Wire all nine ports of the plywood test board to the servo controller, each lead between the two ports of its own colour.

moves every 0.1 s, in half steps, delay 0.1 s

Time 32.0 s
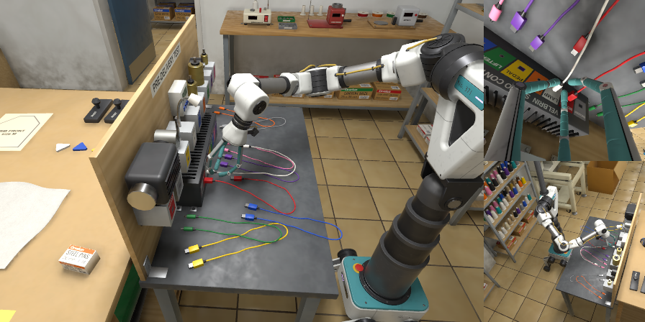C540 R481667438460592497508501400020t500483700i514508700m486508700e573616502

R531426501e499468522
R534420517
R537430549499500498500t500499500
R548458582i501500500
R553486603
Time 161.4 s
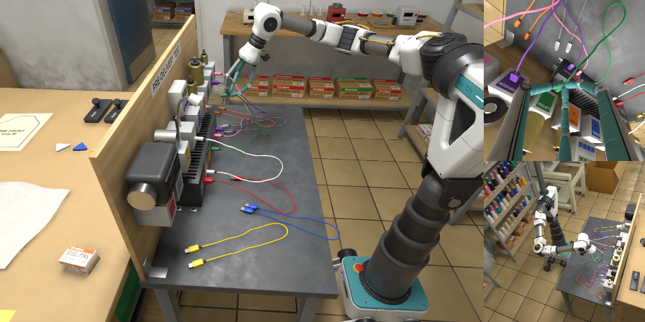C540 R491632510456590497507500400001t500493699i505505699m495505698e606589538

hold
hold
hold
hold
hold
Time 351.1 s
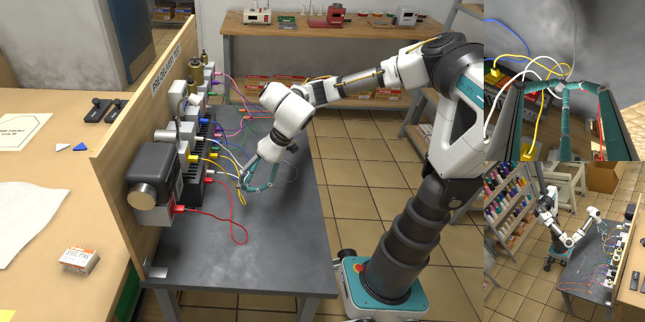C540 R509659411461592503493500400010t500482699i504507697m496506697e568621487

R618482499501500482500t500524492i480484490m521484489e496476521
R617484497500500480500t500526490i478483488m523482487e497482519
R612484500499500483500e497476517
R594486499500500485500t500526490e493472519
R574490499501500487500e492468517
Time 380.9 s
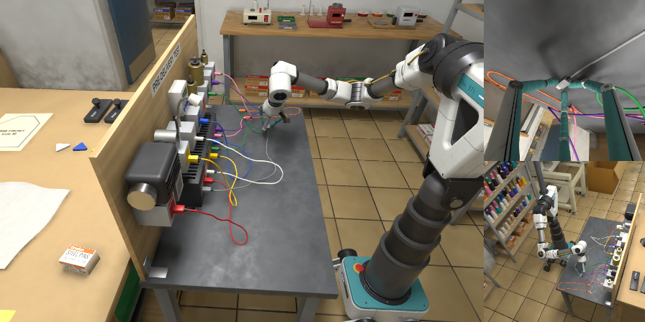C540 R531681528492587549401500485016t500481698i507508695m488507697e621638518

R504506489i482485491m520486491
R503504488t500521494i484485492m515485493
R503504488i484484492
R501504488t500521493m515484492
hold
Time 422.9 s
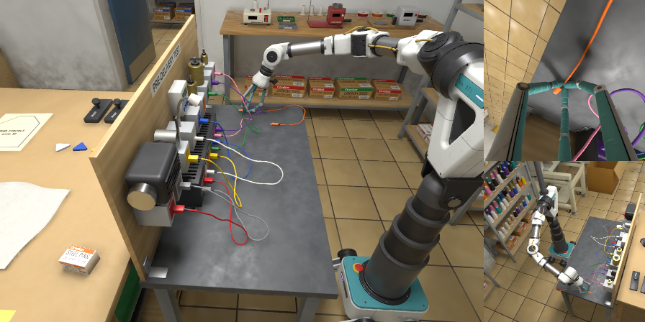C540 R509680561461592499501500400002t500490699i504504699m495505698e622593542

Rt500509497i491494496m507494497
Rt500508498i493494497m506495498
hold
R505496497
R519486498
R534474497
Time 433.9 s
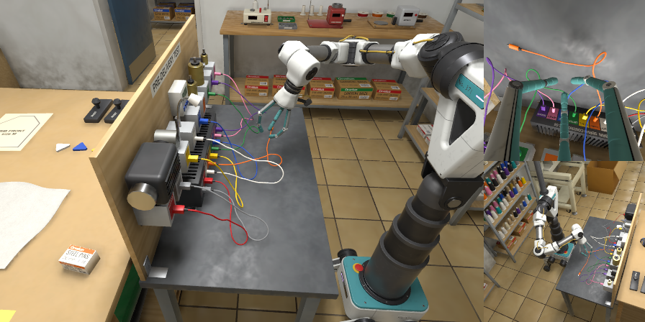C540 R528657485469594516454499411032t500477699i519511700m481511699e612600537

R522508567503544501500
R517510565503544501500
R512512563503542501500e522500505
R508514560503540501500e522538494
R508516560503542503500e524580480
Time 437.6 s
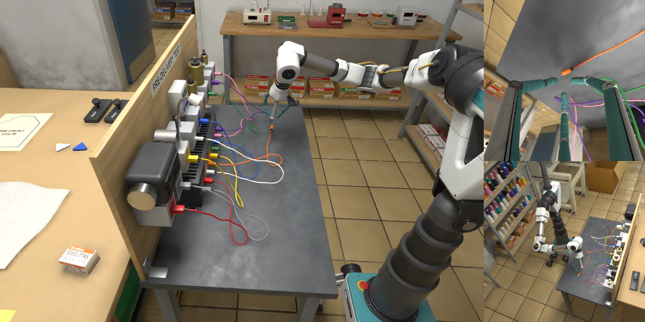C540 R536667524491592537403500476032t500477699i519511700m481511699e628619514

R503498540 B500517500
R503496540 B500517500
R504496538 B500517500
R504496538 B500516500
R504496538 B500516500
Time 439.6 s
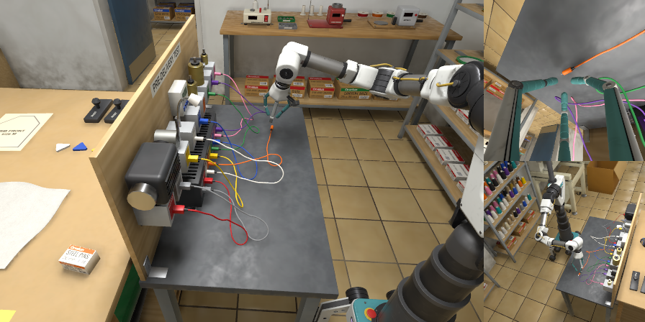C540 R536667525491592537403500476032t500477699i519511700m481511699e631612491

hold
hold
hold
R503498497500502500500i499499500
R501506493500516500500t500503499i495497499m504498499
R497514488500530500500t500508498i490494497m509495497
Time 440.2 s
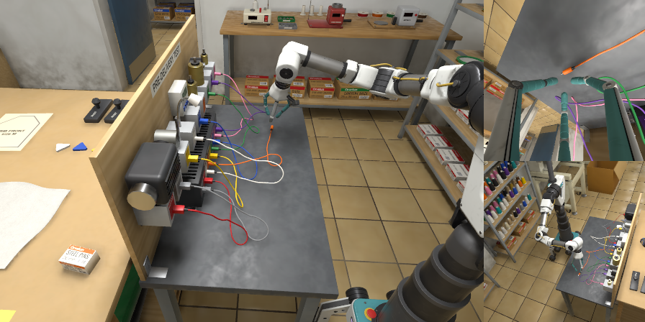C540 R536667525491592537403500476032t500477699i519511700m481511699e631612491

R494520483502540499500t500500501i501501500m500500501
R493520481502544499500t500497501
R494522483502546499500m495503502
R495522485503544501500e453534471
R495526489501532502500e462538471
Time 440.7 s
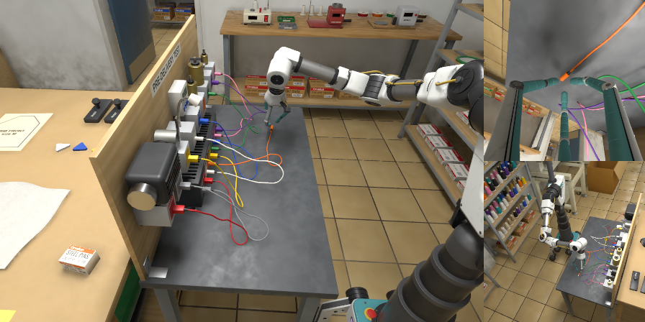C540 R535671523502592539400500505029t500479699i518511699m482510700e623617487

R496530491500520500500e476538472
R497534495e485530476
R497532495
R498522496
hold
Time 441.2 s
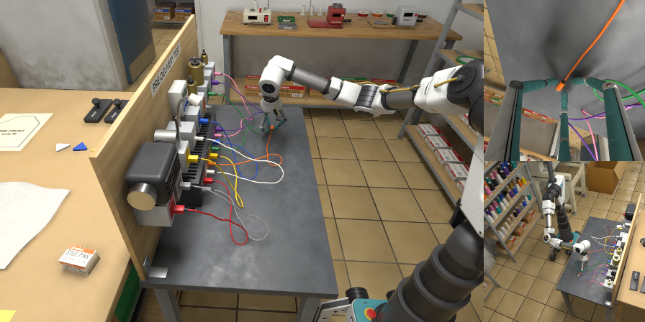C540 R534679521508592538402501521030t500478699i518511699m481511700e617624482

hold
Rt500502500i502500502m503498500
Rt500505500i500499502m505497500
Ri500499502m505497500
Rt500505500i500499502m505497500
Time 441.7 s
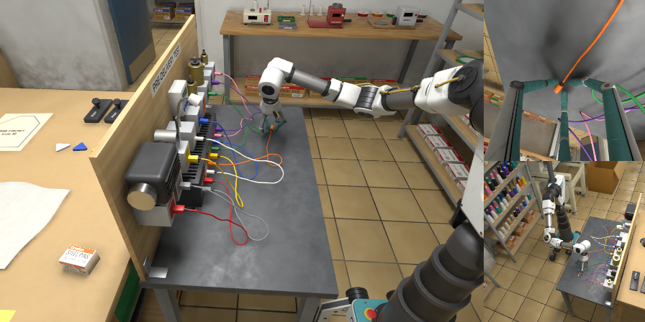C540 R534680521508592538402500520022t500481699i513508698m484509700e617625481

Rt500505500i500499502m505497500
Rt500505500i500499502m505497500
R504500500t500505500i499498501m505497499
Rt500499500i499498501m501499499
Rt500499500i498498501
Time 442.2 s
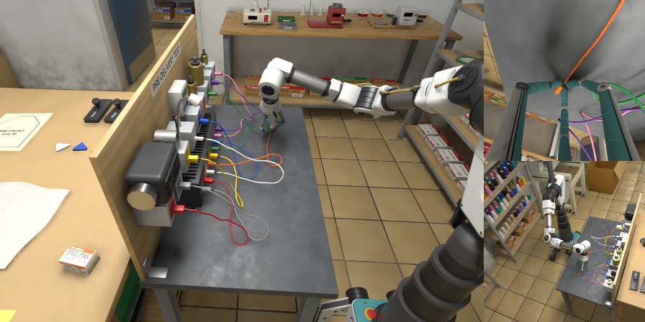C540 R534680521508592538402500520009t500488700i508506698m491506700e617625481

Ri498498501
Ri498498501
Rt500502499i500499500m502499499
Rt500507498i496496498m507496498
Rt500509497i492495496m510494496
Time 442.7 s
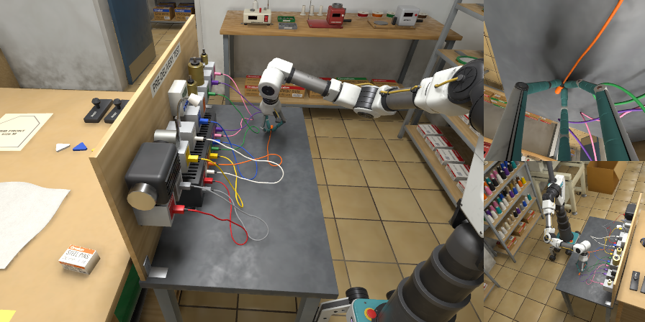C540 R534680521508592538402500520007t500487700i505504699m491505699e617625481

Rt500509497i492494496m510493496
Rt500510497i490493496m511492496
Rt500507498i494495497m508494497
Rm507494497
Rm506494497
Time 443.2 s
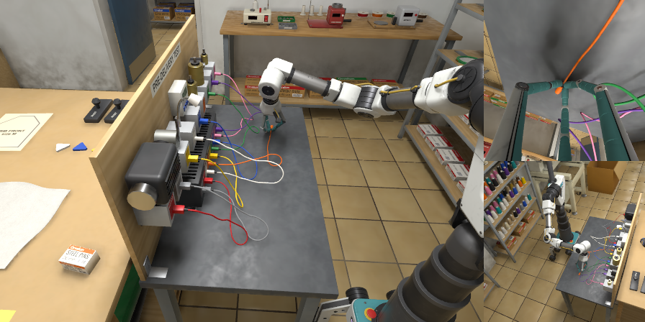C540 R534680521508592538402500520004t500489699i503503698m494506699e617625481

hold
R504496498
R509480496
R516462491e511496506
R519450484501492502500e520494510
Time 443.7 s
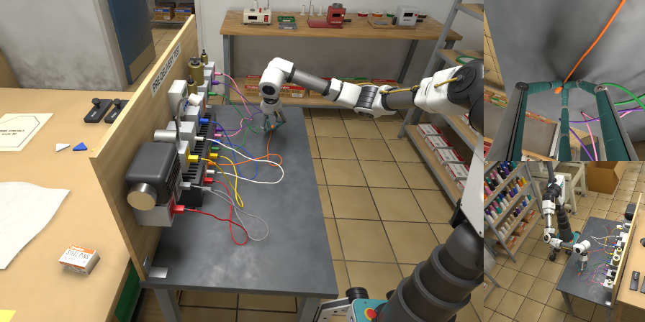C540 R535679521508592538402501520003t500489699i503503698m494505699e618625482

R521448475501484502500
R519452469501472502500t500505498i493496497m508496497
R517458466502466499500t500499502i501501502m499501502
R512472474500472500500t500501502i499500502m502500502
R507484486500486500500t500502501m503499501
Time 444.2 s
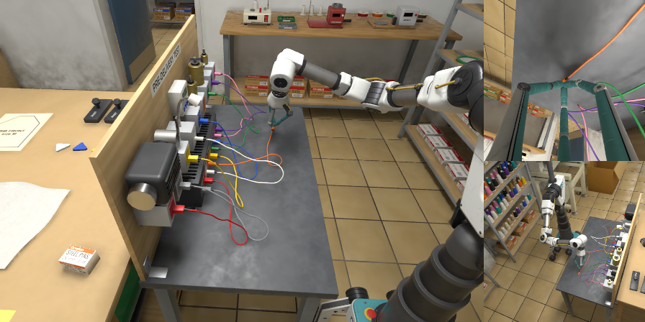C540 R538669515501592540400500503001t500491699i504502699m493503699e625622485

Rt500506500m505498500
R501496497t500505498i494497497m506497497
Rt500508497i490494496m510494496
R499496503500502500500t500505498i493496497m507496497
R491498513500510500500t500498499i500500498m501500498
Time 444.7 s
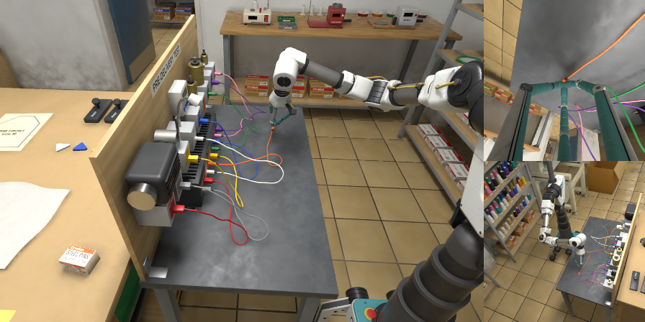C540 R538668515499592540400499500000t500494700i504502700m495503700e627621486

R483498525500518500500t500489500i510506499m491505499
R478500532499522498500t500485500i515509500m486508500
R478498530499520498500
R489498518500514500500m494504500
Rt500498500
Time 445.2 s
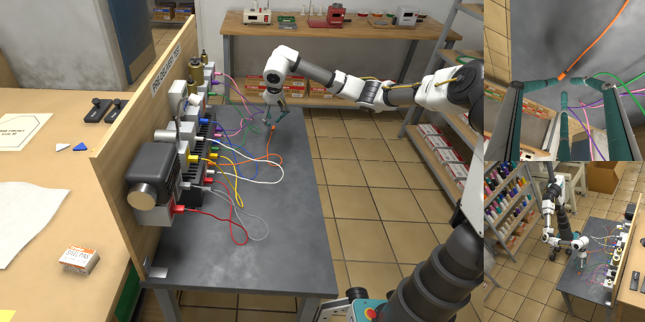C540 R535668521505592538401501513030t500479700i519511700m481510700e619621485

R502496499
hold
hold
hold
R503516497500510500500t500501500i499499500m501500500
R505536496500518500500
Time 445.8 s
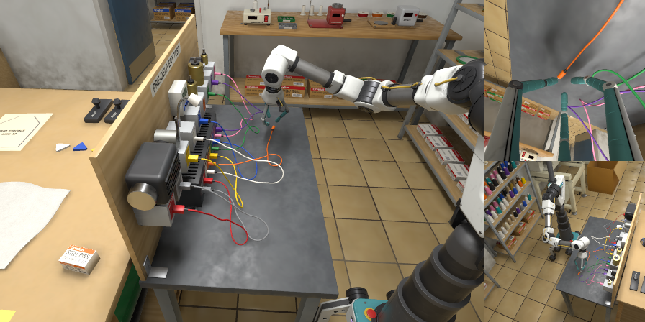C540 R534668521506592539401500514032t500477700i519511700m481511699e618621484

R504548494500520500500e486534474
R505544496500514500500e489538472
R505540496e494532477
R503534497e500522485
R502520499
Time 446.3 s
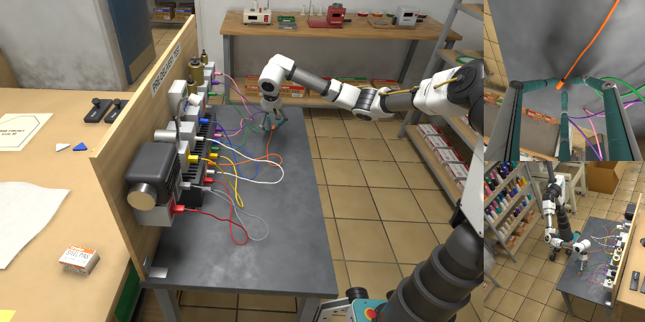C540 R535678521510592537403500525030t500478700i519510700m482511699e616627480

R504510498i502501501
Ri505502502
Rt500503500i502500502m502498500
Rt500505500i500499502m504497500
Rt500505500
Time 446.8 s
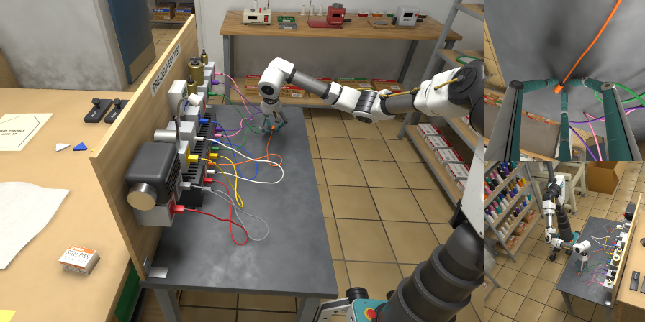C540 R535680520510592537403500525026t500479700i513509697m482511699e616628479

Rt500505500i500498502m504498500
Rt500505500i500498502m504498500
Rt500505500i500498502m504498500
Rt500505500i500498502m504498500
Rt500505500i499498502m504497500
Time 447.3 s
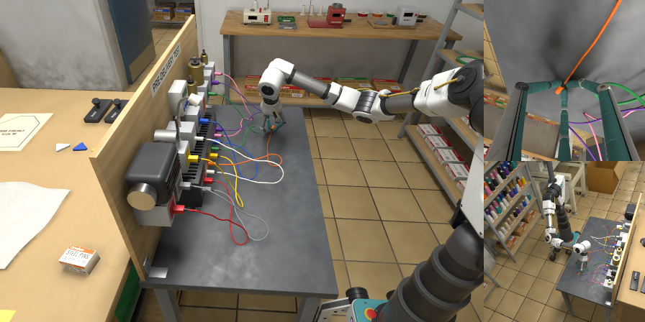C540 R535680521510592537403500525010t500488700i507506698m489507699e616628479

Rt500502499i502499500m502499499
Rt500507497i496496498m508495497
Rt500512496i490493496m513492495
Rt500513495i488491495m514490494
Rt500513496
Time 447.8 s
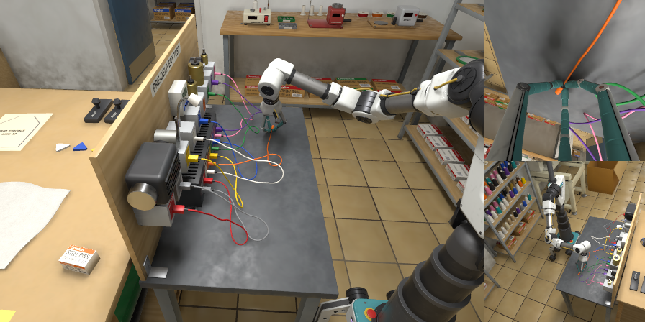C540 R535680521510592537403500525005t500490699i505505698m493507699e616628479

hold
hold
R505488496
R508476494500498500500
R514464491500486500500t500510496i492493496m508492496
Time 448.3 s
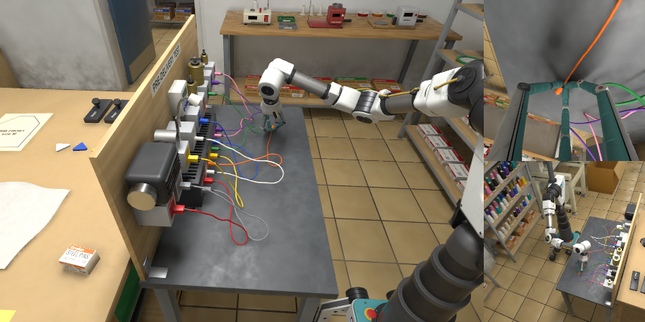C540 R535680521510592537403500525003t500491699i504505698m494507698e616628479

R518458487500472500500t500509497i494494497m506493497e541476527
R520458482500464500500e553462537
R519462480500464500500e551462534
R513474485500476500500
hold
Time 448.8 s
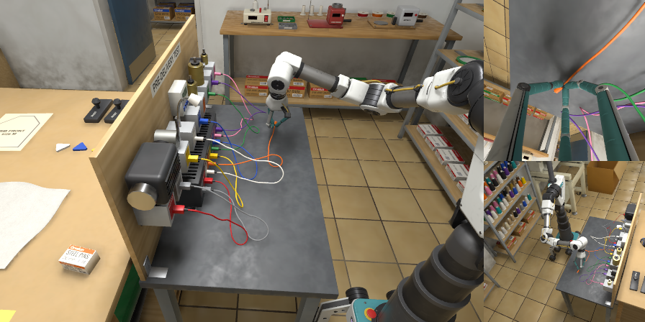C540 R538672518503592539400500506003t500491699i504505698m495506698e625623485

hold
hold
hold
R507484486500486500500
R512472473501470502500
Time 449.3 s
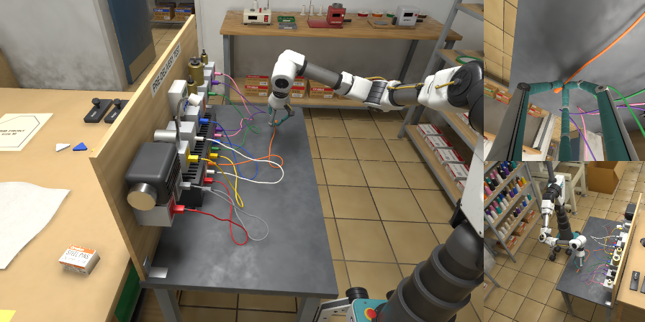C540 R539671517501592539400500502003t500491699i504505698m495506698e627621486

R515462462501460502500
R516460458501456502500
R510460456501456502500
R507458457501456502500
R505456458500456500500
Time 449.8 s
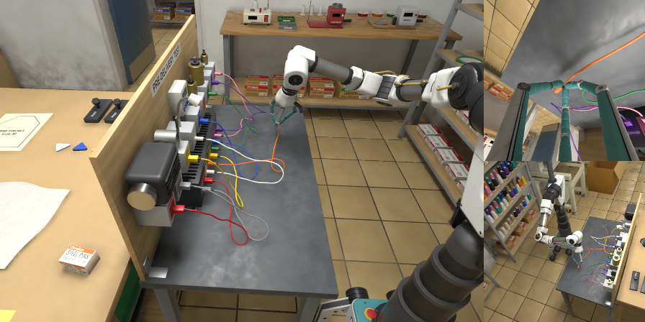C540 R540664510489592538404499474003t500491699i504505698m495506698e636617489

R501456460500456500500
R498458461501456502500
R492456464501454502500
R488456464501454502500
R484456465501454502500
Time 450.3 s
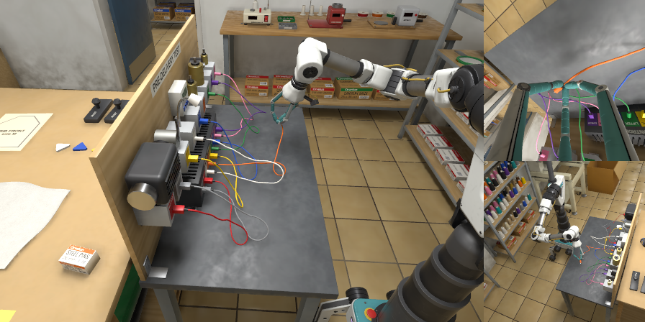C540 R539655501475591533418499442003t500491699i504505698m495506698e642612492

R480460467501456502500
R478460471501456502500
R472460473501456502500
R469460475501456502500
R465462477501456502500
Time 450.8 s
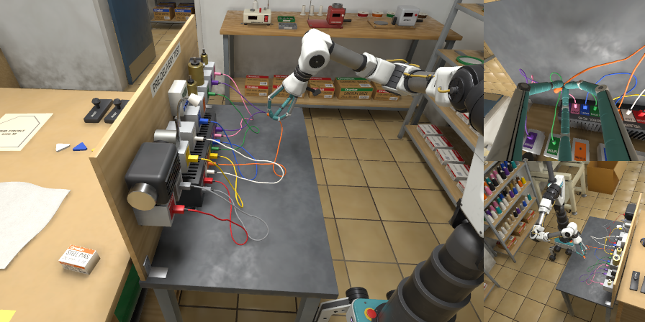C540 R533647494465591523443498418003t500491699i504505698m495506698e642608493

R463464477501454502500
R462464480501454502500
R460464481501454502500
R459464482502456504500
R459466482502456504500
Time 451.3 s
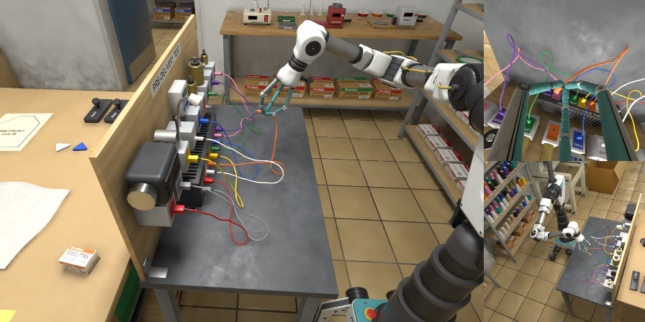C540 R524639489458590510475499403003t500491699i504505698m495506698e638602495

R456470485501456502500
R452472487501460502500
R440472488501474502500
R427474490
R410480495501496502500
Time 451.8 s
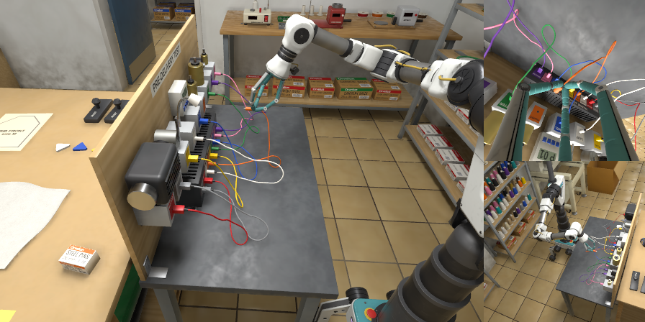C540 R513633485456590497505499400003t500491699i504505698m495506698e628598496

R396486499
R405494500
R425498499
R458500500t500510496i492492496m508492496
Rt500509497i494494497m506493497
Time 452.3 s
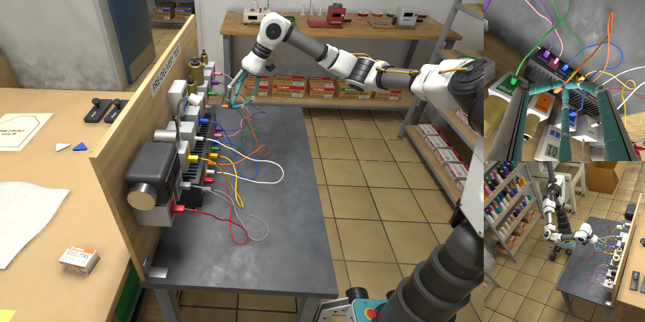C540 R493631485456590496508499400003t500491699i504505698m495506698e606603489

hold
hold
hold
hold
R499496498
R487496500
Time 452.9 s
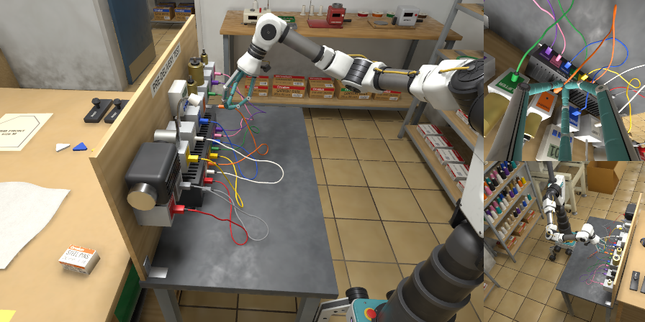C540 R490631485456590497507500400003t500491699i504505698m495506698e604603488

R473496499501500502500
R465496501502500504500
R464496499
R467494500
R471496498503500501500
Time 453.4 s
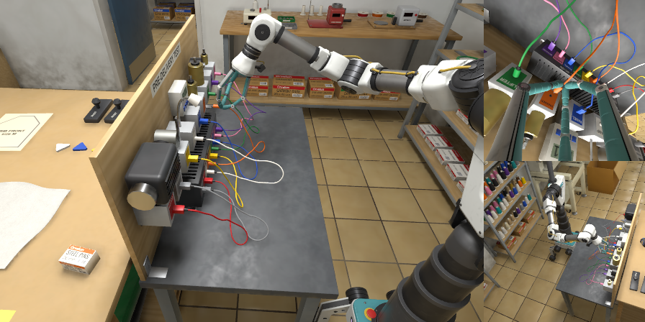C540 R485631486455589497507500400003t500491699i504505698m495506698e599603485

R473496499
R478496499
R486496498
hold
Rt500510497i491492496m508492496
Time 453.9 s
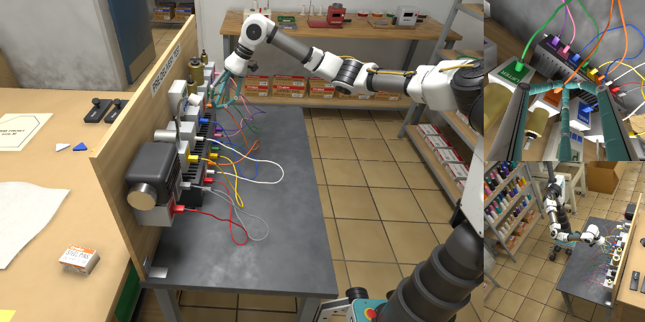C540 R479631486455589498507501400003t500491699i505506698m495507698e594602483

Rt500511496i490491495m509491495
Rt500512496i489491495
Rm509490495
Rt500509498i492492497m506492497
R489494496t500507498i494494498m504493498
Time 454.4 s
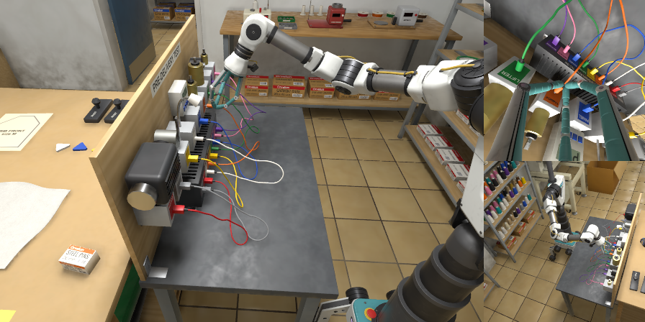C540 R479631486455589498507501400003t500492699i505506698m496507698e594602483

R483494497
R477494497t500508497i492492496m506492497
R479496497i493493497m505493497
Rt500507498i493494497
hold
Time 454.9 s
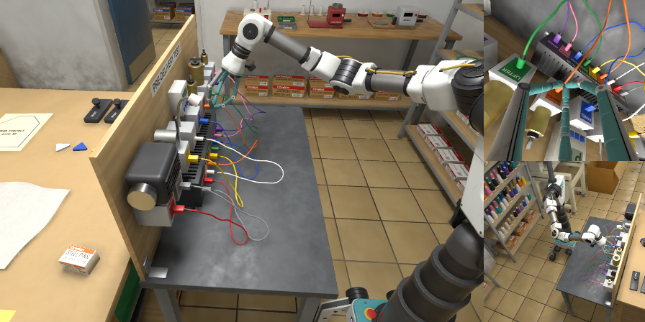C540 R477631487455589498507501400003t500492699i505505699m496507698e591602481

R489496496t500508498i491493496m505492497
Rm506492497
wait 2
R489500496
R491502495
R493504494
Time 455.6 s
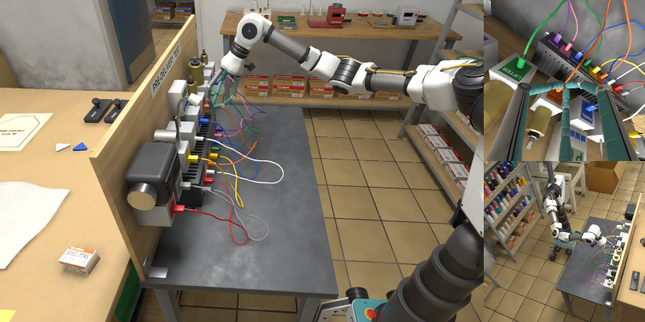C540 R476631487455589498507501400003t500492699i505506699m496507698e591601481

R495502494
R502498490
R508494488e507510501
R508494488
Rt500509497
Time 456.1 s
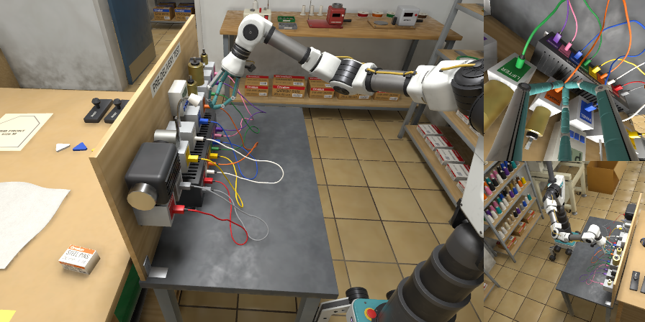C540 R477631486454589498507501400002t500491699i504505699m495506699e592602482

Ri493494497
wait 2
Rt500509497i495496497m506495497
Rt500503498i501499499m500499499
Rt500496499i508503501m494503500
Rt500494500i510505502m492504501
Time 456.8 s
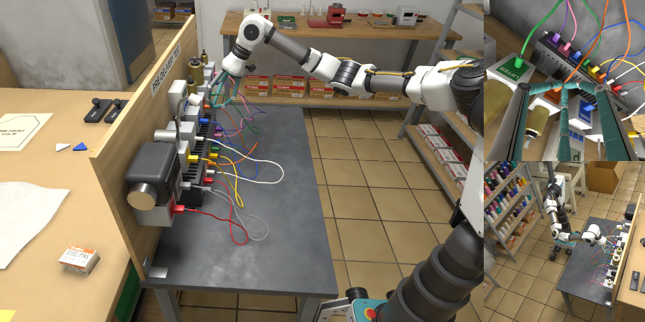C540 R477631486454589498507501400002t500490700i504503698m494504698e592603482

Rt500493501i508505502
Rt500497501
R511488499t500499500
R525474502
R542458500499502503500t500495500i505503500m495503501
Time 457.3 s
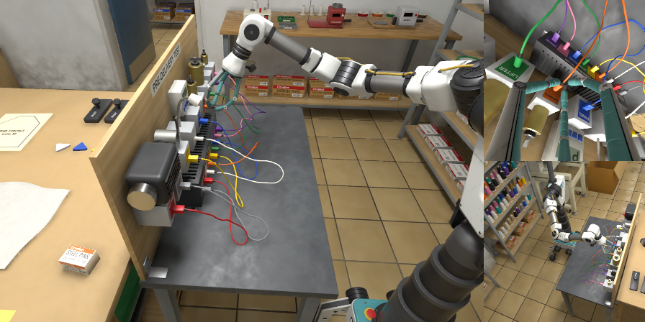C540 R478631485454589498507501400020t500483700i514508700m486508699e592603482

R556450498499504503500t500494500i506503500m494503500
R576462493500506504500t500496500
R599488485499508507500
R608508481499508507500
R599514481499506507500e624480544
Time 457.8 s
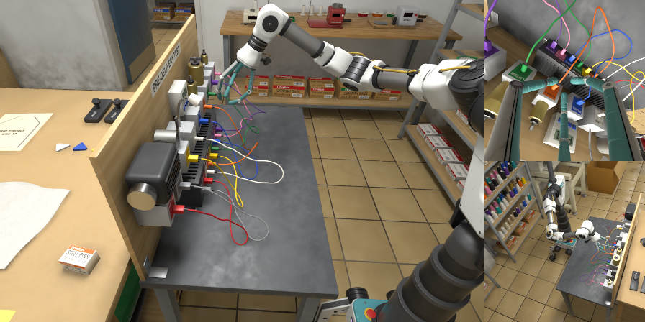C540 R491624485451587500503501400032t500478700i519511700m481511699e605602489

R583514484498506505500e612464537
R572516484498506505500e602456530
R567514482498504505500e587478517
R564512481498504505500e572520502
R563514484e556560487
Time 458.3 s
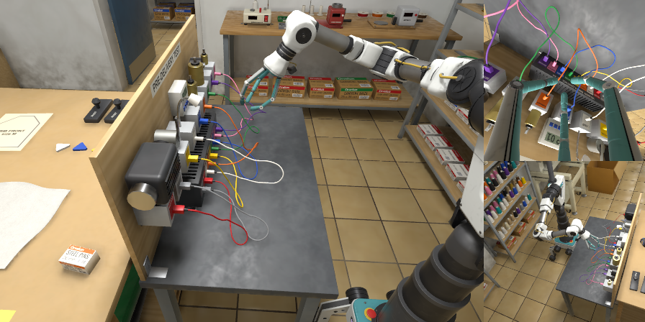C540 R509627482447584502498501400032t500478700i519511700m480511699e631595497

R563516489499504503500
R561514489499506503500
R551510492500506504500
R532504494
R514500498
